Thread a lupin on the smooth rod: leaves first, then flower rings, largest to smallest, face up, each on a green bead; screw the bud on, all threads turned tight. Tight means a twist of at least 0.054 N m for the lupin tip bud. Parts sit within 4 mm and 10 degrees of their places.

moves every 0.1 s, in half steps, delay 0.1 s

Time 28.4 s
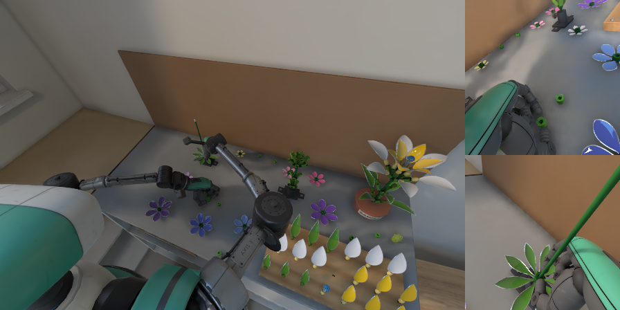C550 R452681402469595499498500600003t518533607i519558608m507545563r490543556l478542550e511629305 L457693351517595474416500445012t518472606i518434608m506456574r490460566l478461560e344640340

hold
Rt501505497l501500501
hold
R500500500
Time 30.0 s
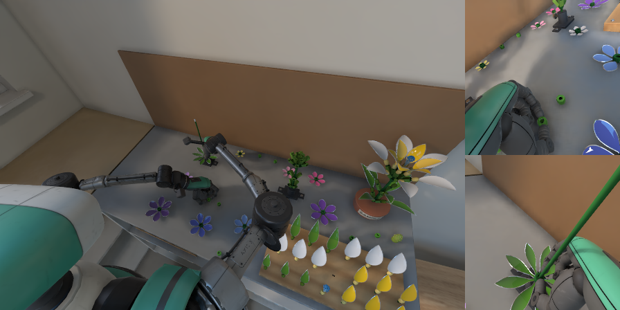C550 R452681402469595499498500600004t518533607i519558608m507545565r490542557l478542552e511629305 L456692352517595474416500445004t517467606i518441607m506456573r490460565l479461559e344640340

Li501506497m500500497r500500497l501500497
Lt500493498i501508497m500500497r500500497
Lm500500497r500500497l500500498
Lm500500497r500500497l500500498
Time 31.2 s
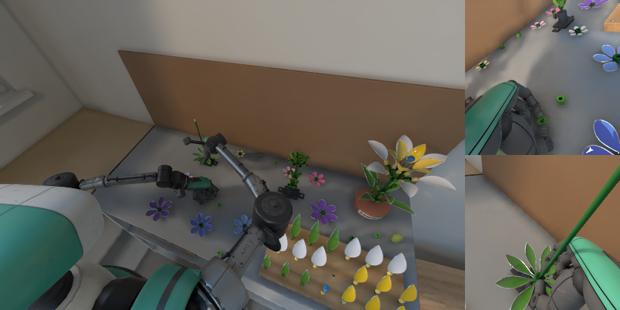C550 R452682402469595499498500600005t518532607i518559608m507545565r490542557l478542552e511629305 L456692352517595474416500445003t518466606i518442608m506456563r490459557l478459552e344640340

Rt500497500m500499505r500500504l500499504 Lr500498499
Rm500500506r500499503l500500503
Rm500500505r500499502l501499504
Rm499500504r500500502
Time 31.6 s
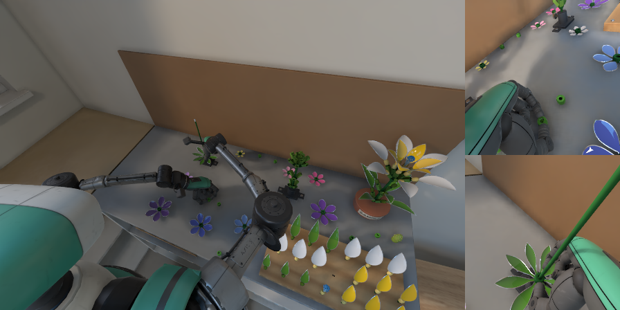C550 R452682402469595499498500600012t518528607i517565608m507544572r490541561l478540556e511629305 L456692352517595474416500445003t518466606i518442608m506455562r490457556l478459551e344640340

R502498499r500500502l501499503 L500496500
R513486500r500500502 L500476503500498500500
R528476500m500500501r500500502 L498452510
R553470495r500500502 L495424525502496499500
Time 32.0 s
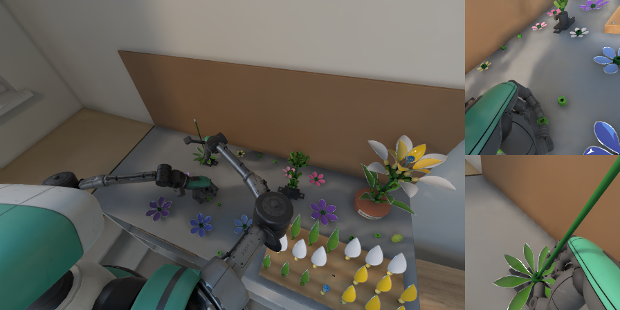C550 R454680403469595499498500600012t518528607i517566608m506544574r490541563l479539559e511629305 L456689352517595474417500445003t518466606i518442608m506455562r490457556l478459551e344639340

R575474485 L492408538500494500500
R595476477r500499501 L490398547500490500500e496450511
R602478470 L488398551500490500500e496448511
R601478466r500499501 L486400553500490500500
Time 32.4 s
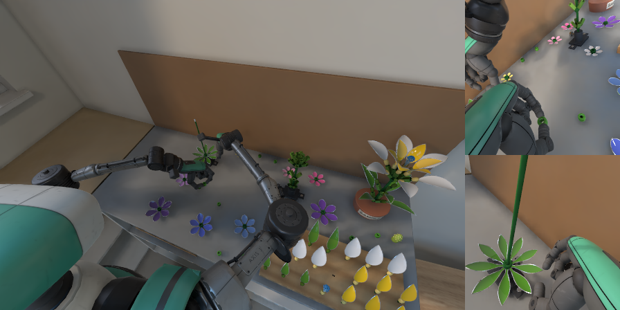C550 R472674398469595499498500600012t518528607i517566608m506543574r490541565l479539559e521627296 L454668361519595476420501440003t518466606i518442608m506455562r490457556l478459551e343629342

R596480468 L485400554500490500500
R577484473e529488460 L486400555500490500500
R554490481 L486400555500490500500
R528494490 L486402555500490500500
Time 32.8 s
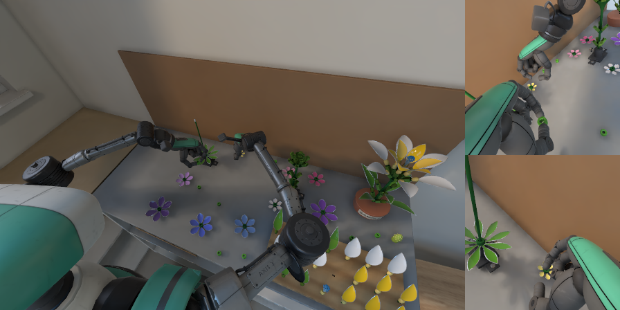C550 R487671393469595499498500600012t518528607i517566608m506543574r490540566l479539559e526626289 L452651371520595477424500435003t518466606i518442608m506455562r490457556l478459551e343622343

L486404558500490500500
L489410566500492500500e529450504
L493418576500492500500
L500434585
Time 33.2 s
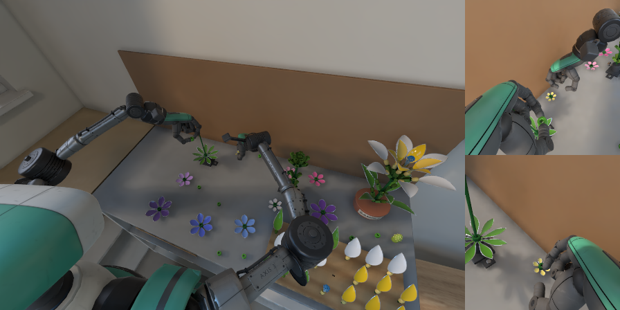C550 R490671393469595499498500600012t518528607i517566608m506543574r490540566l479539559e528625287 L449632384522595478428500430003t518466606i518442608m506455562r490457556l478459551e347614344

L507456590500494500500
L508480576
L506500557503496500500
L501506530
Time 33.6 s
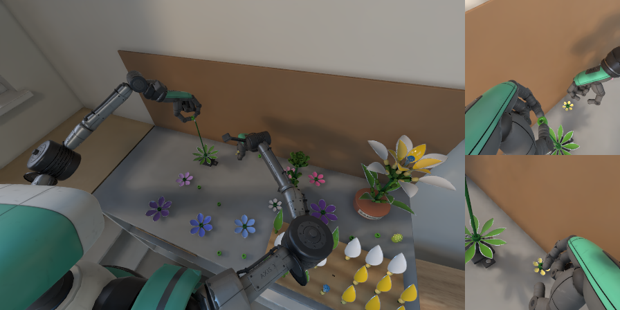C550 R490671393469595499498500600012t518528607i517566608m506543574r490540566l479539559e528625287 L450624402522595478431499428003t518466606i518442608m506455562r490457556l478459551e362607344

hold
hold
hold
hold
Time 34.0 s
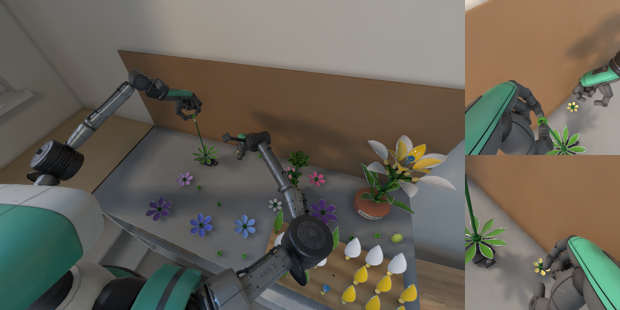C550 R490671393469595499498500600012t518528607i517566608m506543574r490540566l479539559e528625287 L450625403522595479431500427003t518466606i518442608m506455562r490457556l478459551e362607344

hold
R481502487502496499500 L500506500
R460504473502490499500 L502514499
R436508457500484500500 L502520499
R423508447500480500500 L500522500
